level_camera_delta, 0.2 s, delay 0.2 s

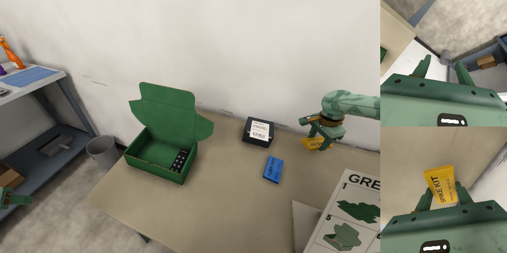R 527 496 435, 21 98 3, -14 0 99, 54. L -476 437 167, -10 92 37, -97 -1 -23, 60. Base. Camera 570, 0 68 73, 100 0 0

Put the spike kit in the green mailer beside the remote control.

R407469464500483500491 L500500499 B500500500
